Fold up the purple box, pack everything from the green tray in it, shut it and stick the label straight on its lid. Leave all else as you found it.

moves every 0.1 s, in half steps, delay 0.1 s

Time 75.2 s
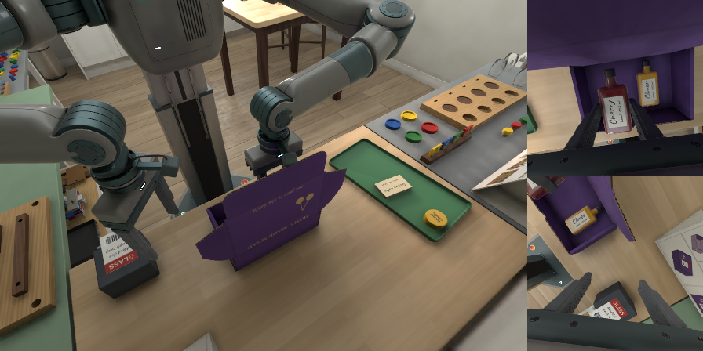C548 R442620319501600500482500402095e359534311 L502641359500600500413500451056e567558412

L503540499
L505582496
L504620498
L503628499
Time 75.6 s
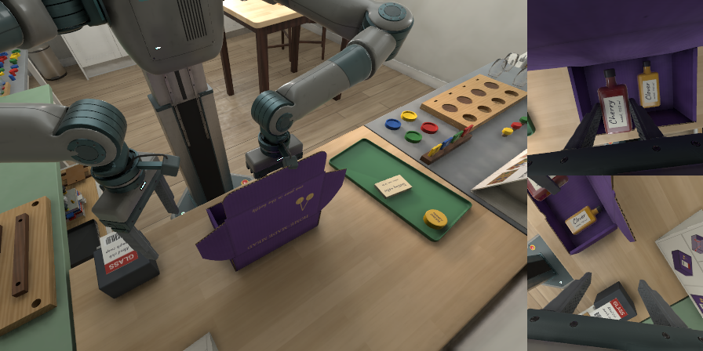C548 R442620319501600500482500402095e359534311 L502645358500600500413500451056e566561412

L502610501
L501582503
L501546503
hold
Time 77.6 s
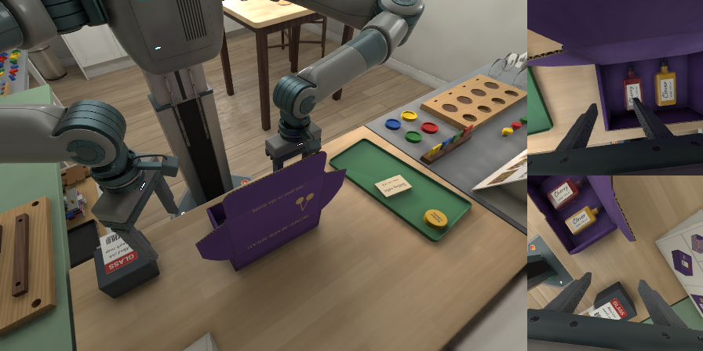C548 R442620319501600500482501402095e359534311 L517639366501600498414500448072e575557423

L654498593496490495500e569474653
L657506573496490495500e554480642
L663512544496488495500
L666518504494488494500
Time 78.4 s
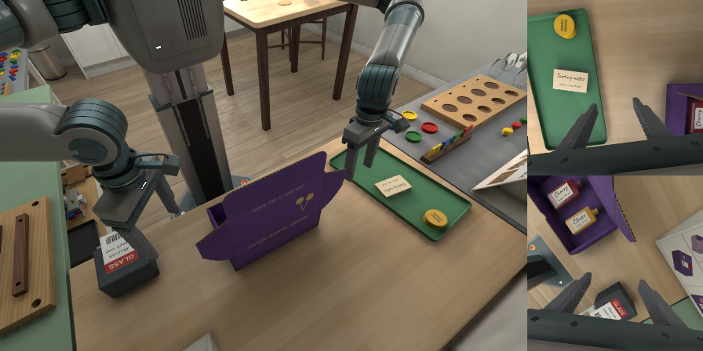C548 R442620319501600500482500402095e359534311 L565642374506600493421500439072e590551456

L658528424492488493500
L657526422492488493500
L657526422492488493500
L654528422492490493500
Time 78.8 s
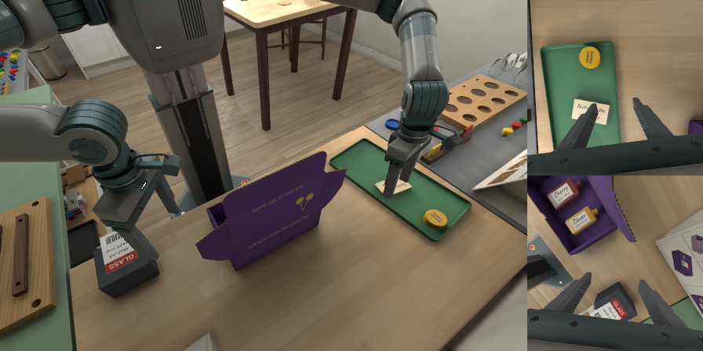C548 R442620319501600500482500402095e359534311 L589647363508599491424500435072e588554452

L650526425492490493500
L630522436492492493500
L589514458
hold
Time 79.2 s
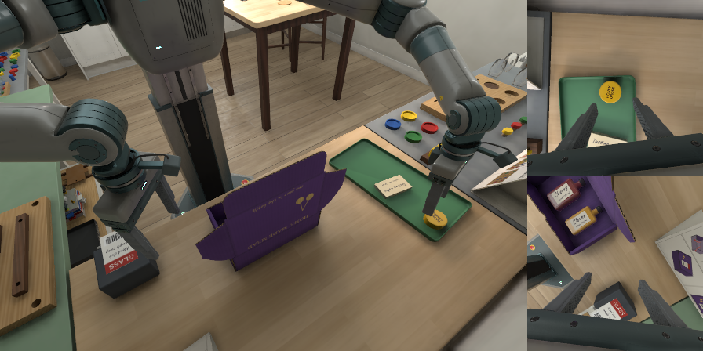C548 R442620319501600500482500402095e359534311 L612651352511599489428500431072e583558440

L515500490498498496500
L502498497
hold
hold
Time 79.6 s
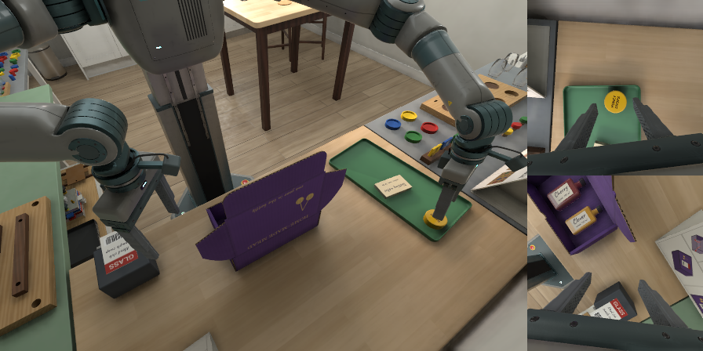C548 R442620319501600500482500402095e359534311 L616652350512598488428500430072e581559436

L499530502
L498558503
L497570505
L497560505
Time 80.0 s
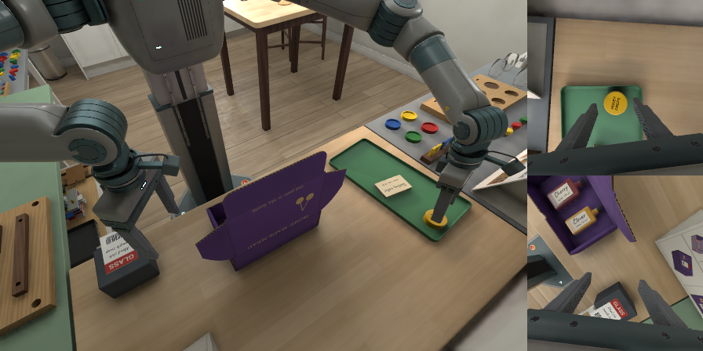C548 R442620319501600500482500402095e359534311 L616656350512598488429500430072e580561435

L498548503
L498540503
L496528502
hold
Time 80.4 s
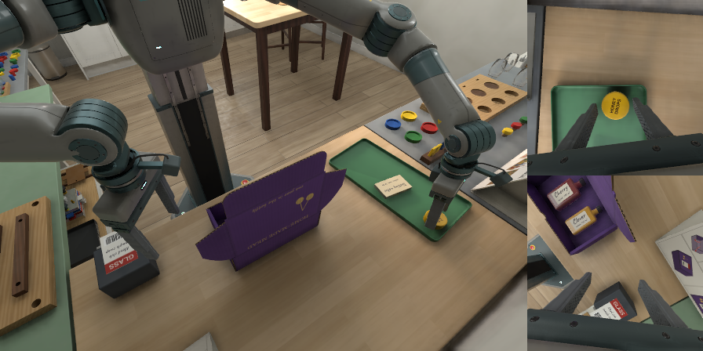C548 R442620319501600500482500402095e359534311 L616665350512598488429500430072e578566433

hold
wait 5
L496496502
hold
hold
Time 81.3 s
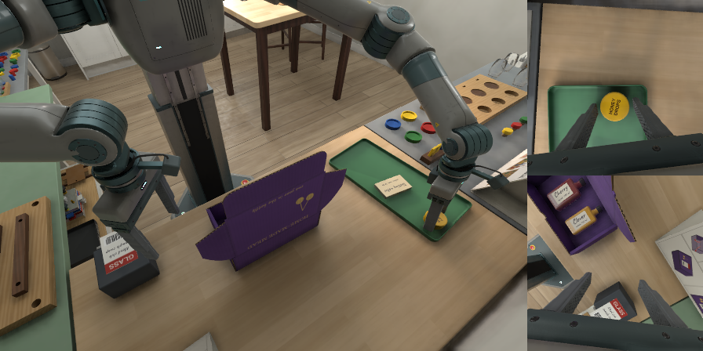C548 R442620319501600500482500402095e359534311 L615666350512598488428500430072e577568432

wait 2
L499498502500500500460
L499498502500500500460
L499498502500500500460
L498498503500500500490
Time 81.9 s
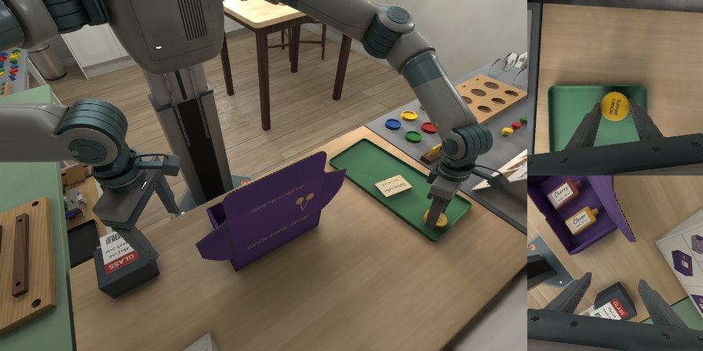C548 R442620319501600500482500402095e359534311 L615666350512598488428500430055e577567432

L492470505500500500490
L485420510500500500490
L462388521500502500500e544426547
L428390538500504500500e548426571
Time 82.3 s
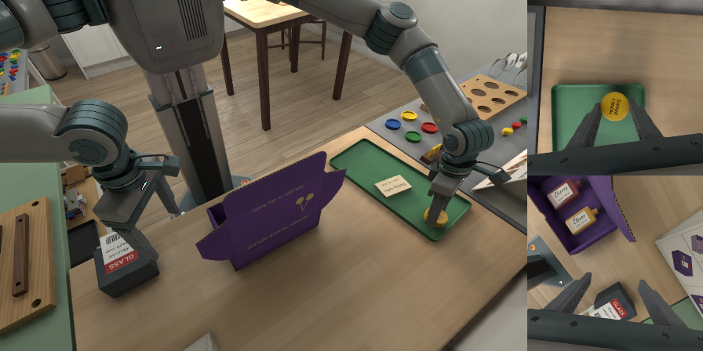C548 R442620319501600500482500402095e359534311 L614661350513598488428500430055e579566434

L396416556502506501500
L368442572501508503500
L352460579501510503500
L342470584501510503500
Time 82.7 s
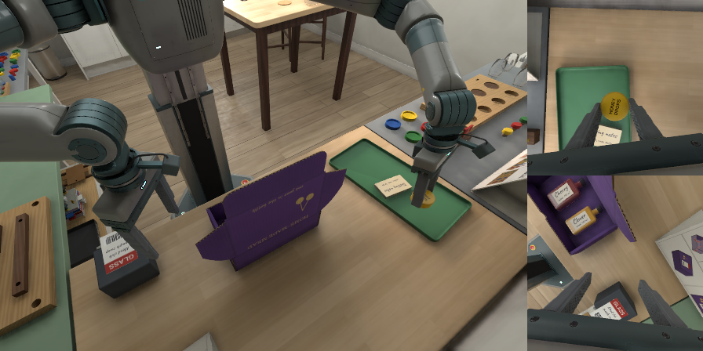C548 R442620319501600500482500402095e359534311 L600648358513598487426501432055e586555446

L336474586501510503500
L335474585502510501500
L335476585502510501500
L336476586502510501500e505494519
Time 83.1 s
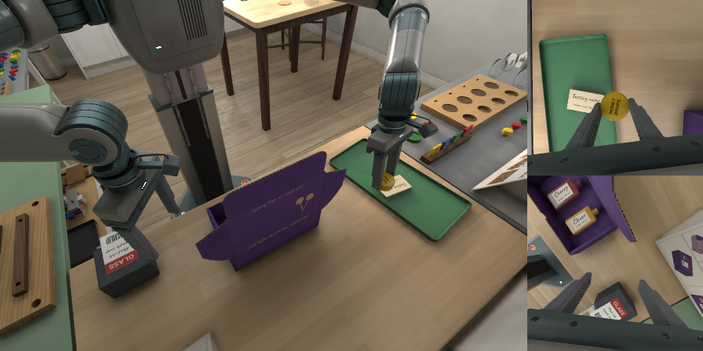C548 R442620319501600500482500402095e359534311 L576644370512598486423501436055e590552457

L334478582501510503500
L331478564501510503500
L327482536501510503500
L325488495502510501500
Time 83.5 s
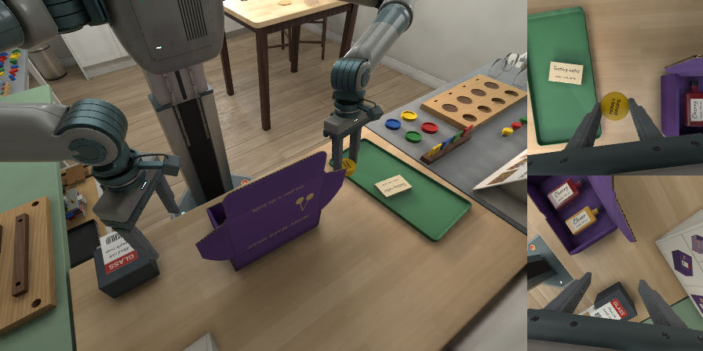C548 R442620319501600500482500402095e359534311 L551641382511598485420500440055e590552460

L328492460502510501500
L333496432502510501500
L336498420500510500500
L339498415500510500500e409528333
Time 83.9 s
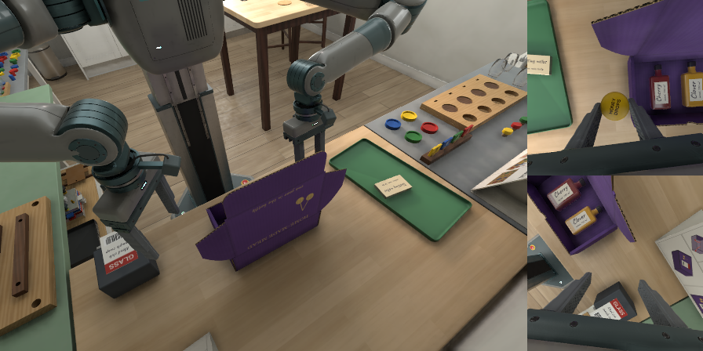C548 R442620319501600500482500402095e359534311 L525640376510599486417501445055e584557442

L339498415499510502500e398524340
L340498413499510502500e388522349
L342500410499508502500e380520358
L347506401497506501500
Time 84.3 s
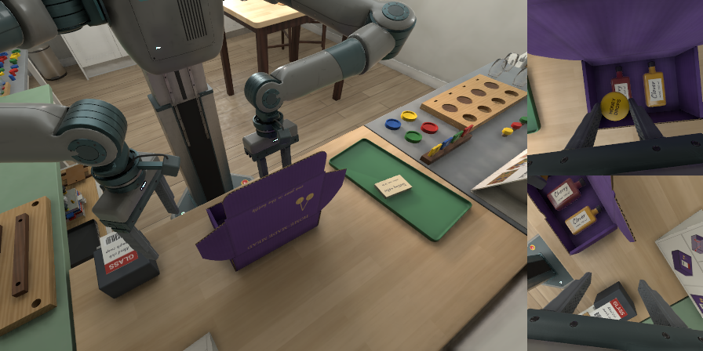C548 R442620319501600500482500402095e359534311 L501640363509599486414501449055e570561417

L364508404497504501500
L407506430
L448502462
hold
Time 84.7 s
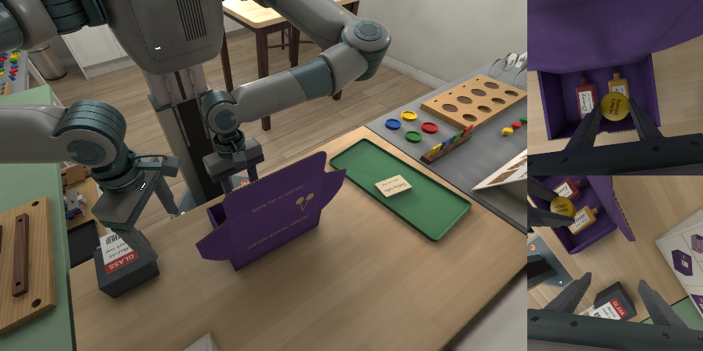C548 R442620318501600500482501402095e359534311 L481641349509599486413501451055e551564398

hold
hold
hold
hold
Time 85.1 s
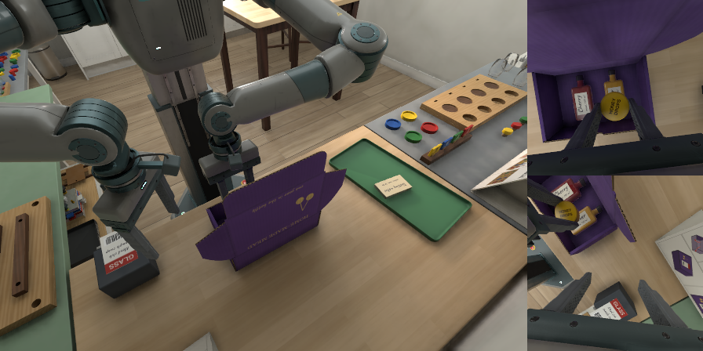C548 R442620319501600500483500402095e359534311 L480641348508598485413500451055e549564397

hold
L502498504
L503498502
hold
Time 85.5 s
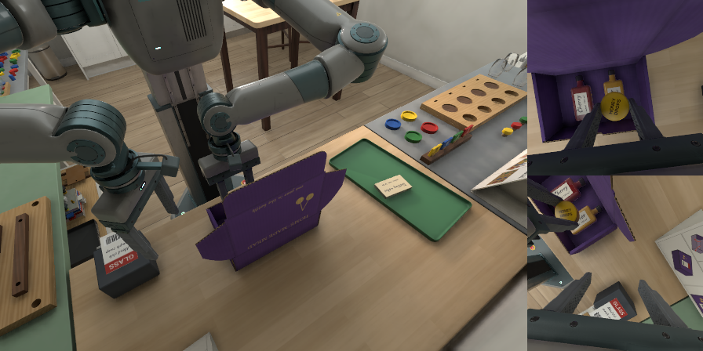C548 R442620319501600500482500402095e359534311 L480641348509598485413500451055e549564397

hold
hold
hold
L502532501
L501564498
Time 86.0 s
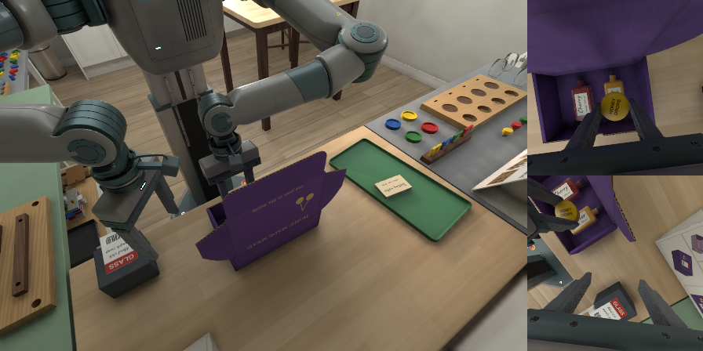C548 R442620319501600500482500402095e359534311 L480641348509598485413500451055e549564397

L503590499
L500590500
L501574503
L500556504
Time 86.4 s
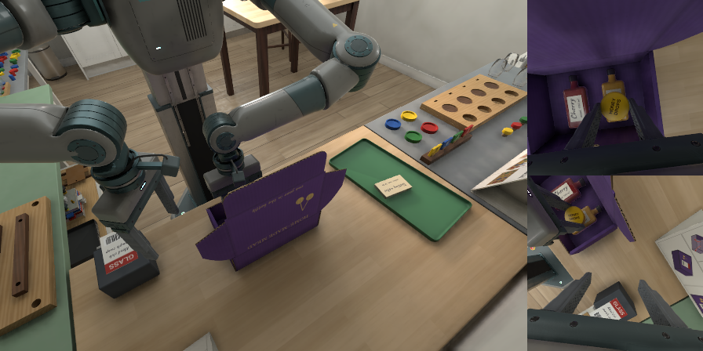C548 R442620319501600500482500402095e359534311 L480654347509599485413500451055e548570398

L501532503
hold
hold
hold
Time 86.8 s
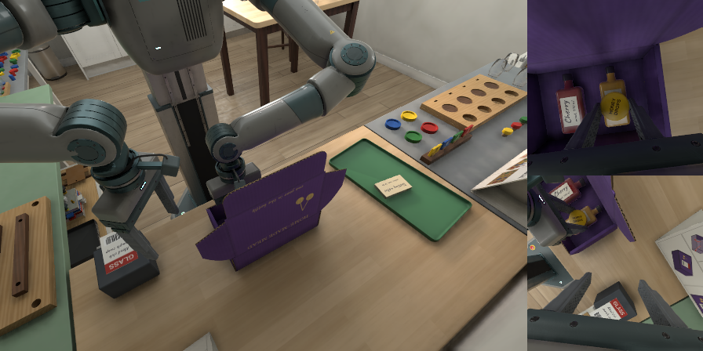C548 R442620319501600500482500402095e359534311 L480660347509598485413500451055e547574399

hold
L501498503500500500516
hold
hold
hold
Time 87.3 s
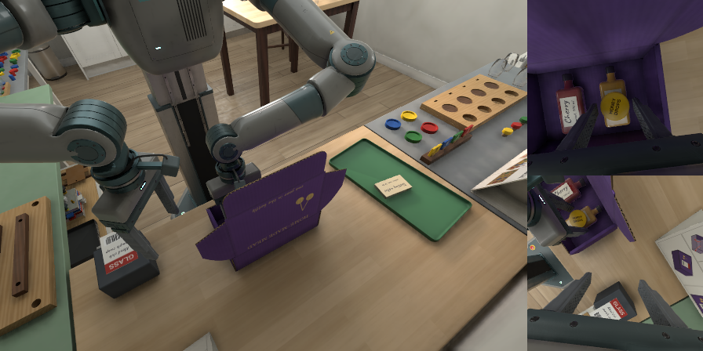C548 R442620319501600500482500402095e359534311 L480660348509598485413500451071e547574399

L501490503
L506448506
L514402511
L538374523
L563374538502502501500
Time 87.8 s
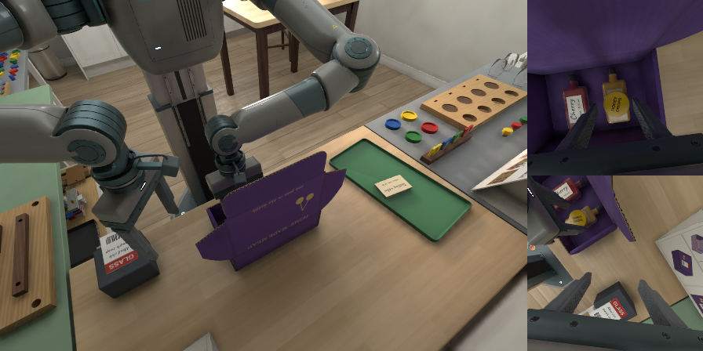C548 R442620319501600500482501402095e359534311 L481652348509598485413500451071e548571399

L596408558504504500500
L622444573506504501500
L639476584508504502500
L646490588507504504500
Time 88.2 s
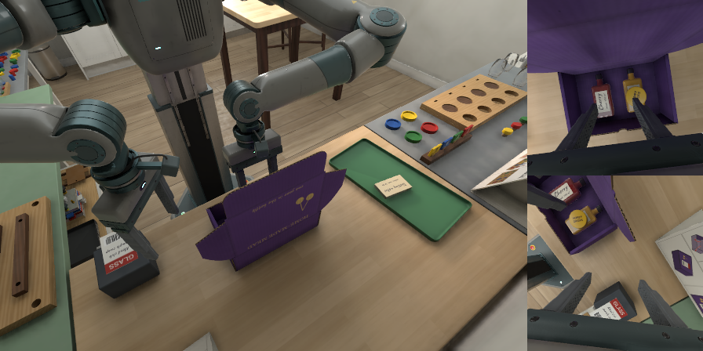C548 R442620319501600500482501402095e359534311 L495638356508599486412500452071e561560406

L646498590507504504500
L646500590508506502500
L647500589508506502500
L646500588508506502500
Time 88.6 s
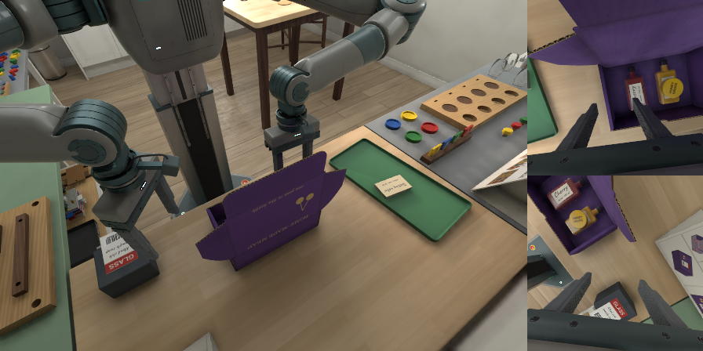C548 R442620319501600500482500402095e359534311 L518638369506599489411500455071e577556426

L649502583508504502500
L651508575506504501500
L657516557506504501500
L659526538505504503500
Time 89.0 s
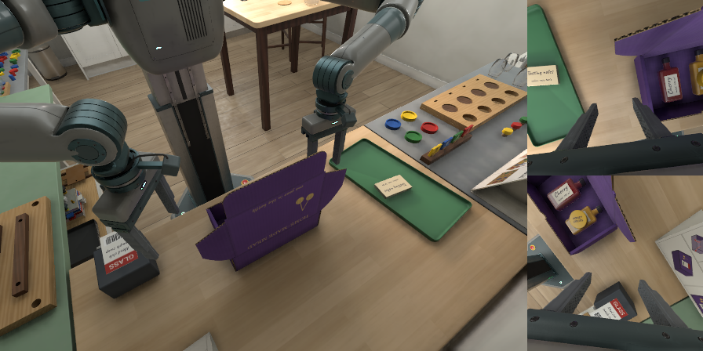C548 R442620319501600500482500402095e359534311 L541638380504600493410500457071e588553449

L662534518507504504500
L663538505508504502500
L664542499506504501500e503498518
L664542496506506501500e500504504
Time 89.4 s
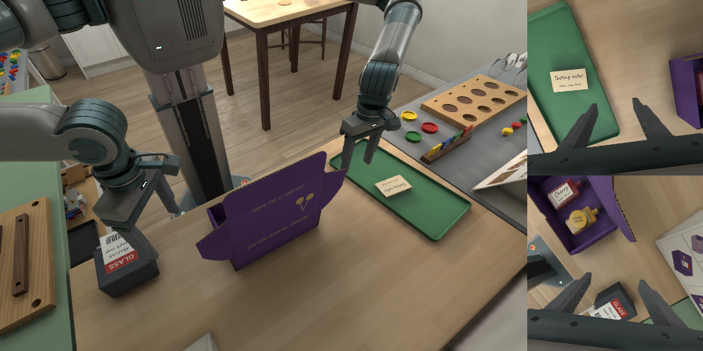C548 R442620319501600500482500402095e359534311 L565644383501600497409500459071e591552462

L664542496e498508492
L655540495504504500500
L613528498
L566516500
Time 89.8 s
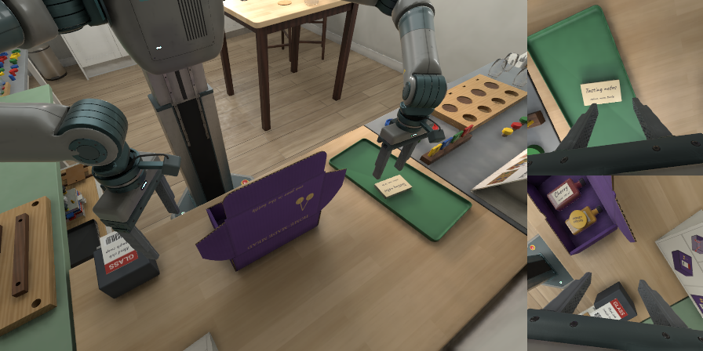C548 R442620319501600500482500402095e359534311 L590651382500600500408499462071e591552463

hold
hold
L500498500
hold
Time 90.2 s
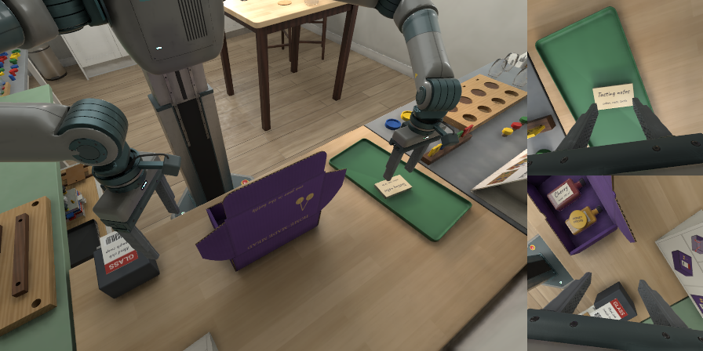C548 R442620319501600500482500402095e359534311 L596652382500600500408500462071e590553462

L500500500500502500540
L500514500500502500540
L500530500500502500535
L502542501500502500500
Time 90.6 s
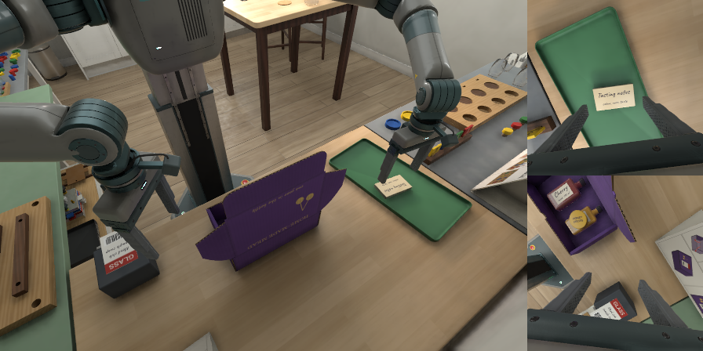C548 R442620319501600500482500402095e359534311 L596653382500600500407500463112e590553461

L502548501
L502546501
L499544502
L499542502
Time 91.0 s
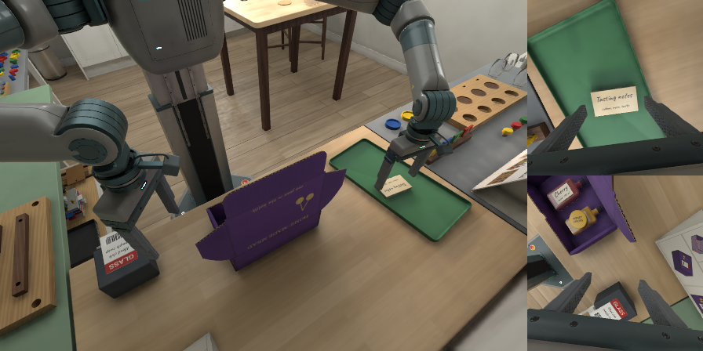C548 R442620319501600500482500402095e359534311 L596660382500600500407500463116e589557460

L499540502
L499530502
hold
hold
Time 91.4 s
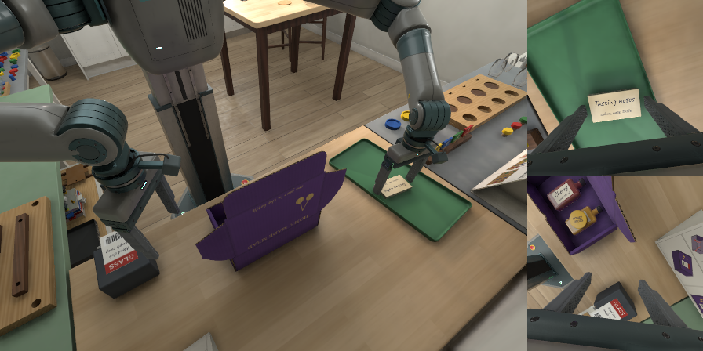C548 R442620319501600500482500402095e359534311 L596666382500600500407500463116e588561458

hold
hold
L499498502500500500460
L499498502500500500460
L499498502500500500460
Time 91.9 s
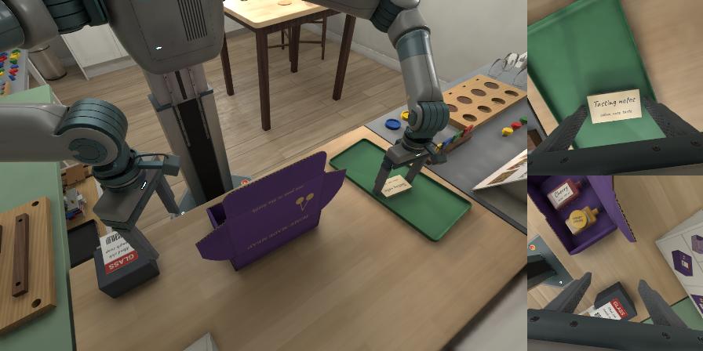C548 R442620319501600500482500402095e359534311 L596667382500600500407500463102e588561458

L497498501500500500490
L497490501500500500490
L490450501500500500490
L477404503
L442384507500498500500
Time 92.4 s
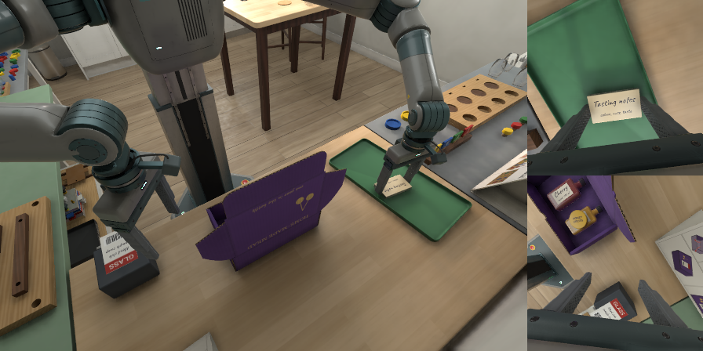C548 R442620319501600500482500402095e359534311 L596666382500600500407500463099e588560458

L405390510500496500500
L370416515500494500500
L348438516500494500500e503478499
L337454519502494501500e500482484
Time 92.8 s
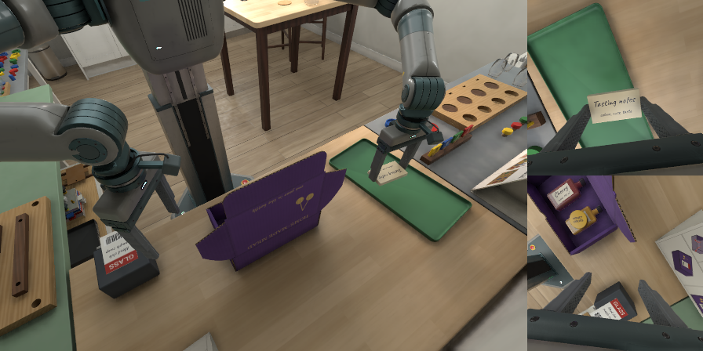C548 R442620319501600500482500402095e359534311 L585650383501600500408500462099e591553463

L333462518501492503500
L330466515501492503500
L330468507501492503500
L331474489502492501500
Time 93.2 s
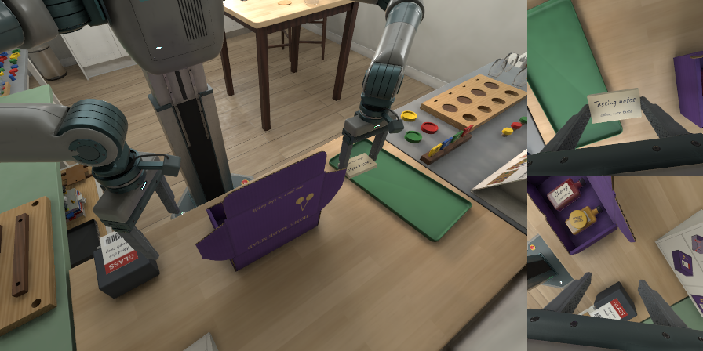C548 R442620319500600500482500402095e359534311 L561643385501600499409501458099e591551461

L334480470502492501500
L338490447
L342494433499494502500
L346498422499494502500e433524352
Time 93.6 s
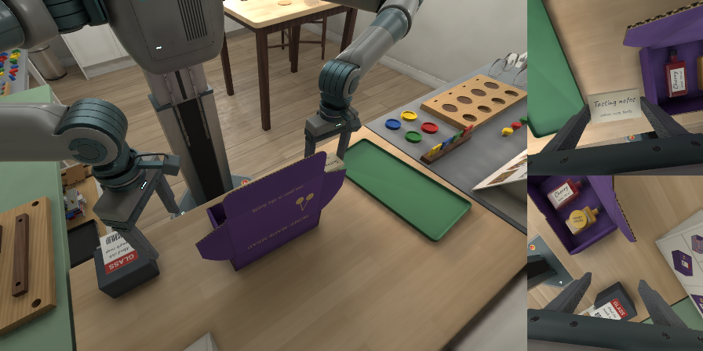C548 R442620319501600500482500402095e359534311 L536640382501600500411501455099e587553447

L352500416499494502500
L356504409500494500500
L368508409
L402508430
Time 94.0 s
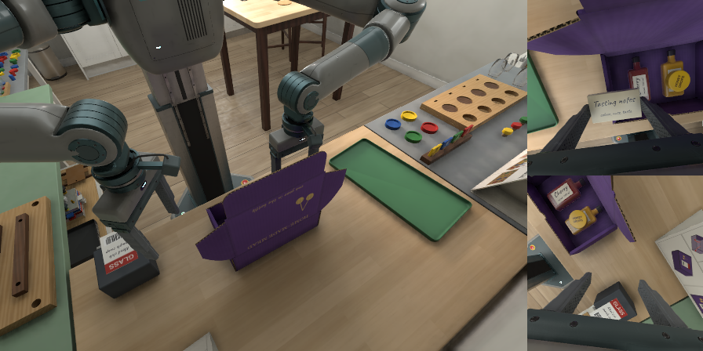C548 R442620319501600500482500402095e359534311 L513640369500600501412501452099e576557424

hold
L477500484
hold
hold
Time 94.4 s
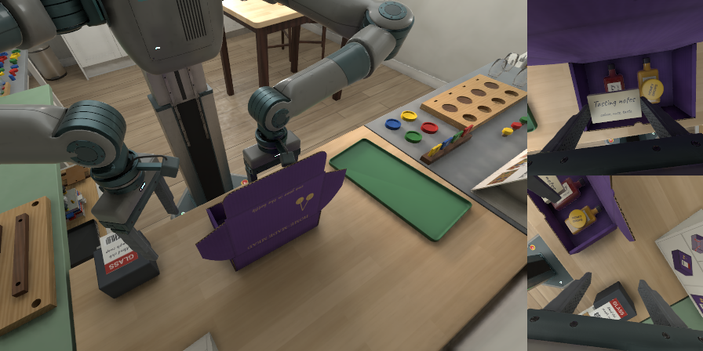C548 R442620318501600500482501402095e359534311 L501642360501600501413501451099e566559412

hold
L502534497
L506566494
L508592495
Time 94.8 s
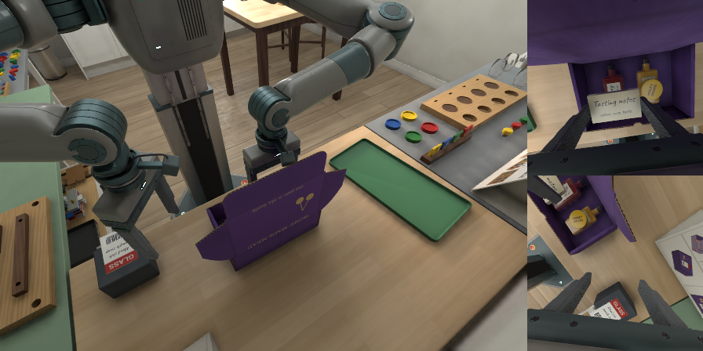C548 R442620319501600500482500402095e359534311 L501642360501600500413501451099e566560412

L507594497
L504580500
L502560501
L501536503
